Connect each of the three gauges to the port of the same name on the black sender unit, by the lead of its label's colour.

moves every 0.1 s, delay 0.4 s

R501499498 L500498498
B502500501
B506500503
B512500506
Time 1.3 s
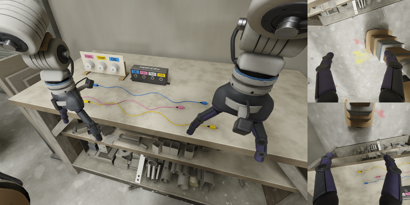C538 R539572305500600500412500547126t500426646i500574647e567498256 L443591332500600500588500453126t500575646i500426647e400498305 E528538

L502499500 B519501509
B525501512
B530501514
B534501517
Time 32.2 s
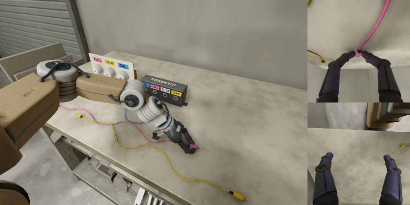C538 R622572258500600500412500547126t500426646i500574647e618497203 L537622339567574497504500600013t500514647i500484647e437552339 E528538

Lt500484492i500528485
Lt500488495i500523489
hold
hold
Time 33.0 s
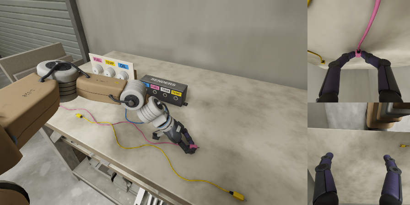C538 R622572258500600500412500547126t500426646i500574647e618497203 L537622339567574497504500600009t500512645i500486646e437552339 E528538

L489471523500485500500e491484501
L484480531500484500500t500485493i500525487e490489499
L481486537500483500500
L478495539500482500500t500487494i500523489
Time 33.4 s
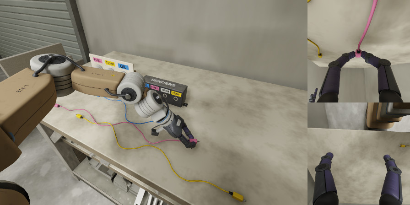C538 R622573258500600500412500547126t500426646i500574647e618498203 L535614342567574504494500600009t500512645i500486646e435548339 E528538

L477498539501481500500
L475500537501481500500
L473500535500481500500
L472500532500482500500
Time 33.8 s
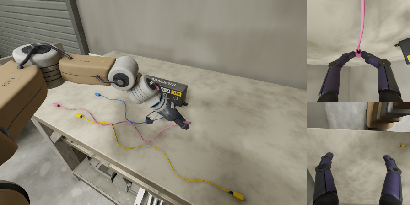C538 R622572258500600500412500547126t500426646i500574647e618497203 L528606356564575519470501595009t500512645i500486646e430541339 E528538

L469499531500482500500e491498498
L466500531500481500500e491498498
L464500532501481500500e491500498
L464502531501482501500e494501499
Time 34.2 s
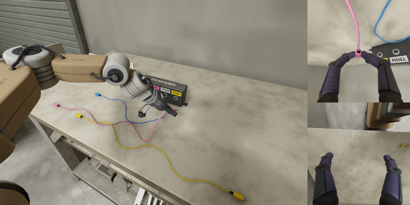C538 R622572257500600500412500547126t500426646i500574647e618497203 L517606373556575536445501583009t500512645i500486646e425542338 E528538

L468505531500482501500
L476508530500484500500
L486511528500486500500
L495511524501488500500t500483492i500528485
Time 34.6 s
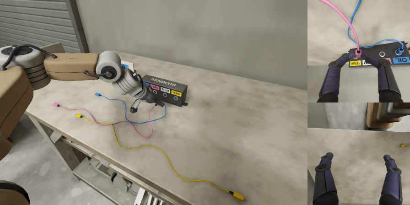C538 R622572257500600500412500547126t500426646i500574647e618497203 L505607385546574549426501568009t500512645i500486646e421542337 E528538

L501510516501491501500t500480490i500532481
L503507510501494500500t500477488i500536478
L502503504t500478488i500535478
L501500501t500484492i500528485
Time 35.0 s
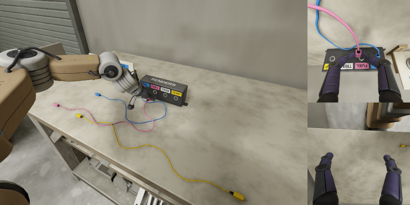C538 R622572258500600500412500547126t500426646i500574647e618497203 L494611400531575558411501546009t500512645i500486646e422544337 E528538

L500499500500500500500t500488495i500523489
hold
hold
hold
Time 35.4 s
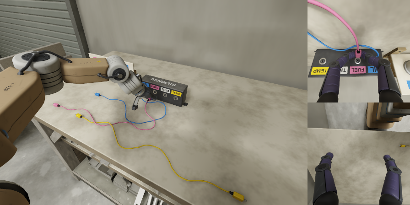C538 R622572257500600500412500547126t500426646i500574647e618497203 L494614405527574561408500540009t500511645i500486646e427546338 E528538

hold
L499498498
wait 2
L500498499
hold
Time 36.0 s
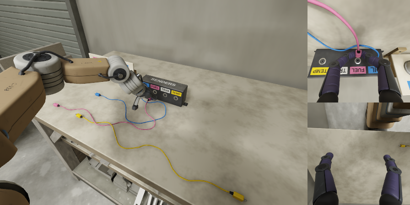C538 R622572257500600500412500547126t500426646i500574647e618497203 L495615405527575561408500540009t500512645i500486646e428546338 E528538

hold
L502495504500499500500
L504493508500498501500
L505493508500498501500
L504495507500498500500
L503497506
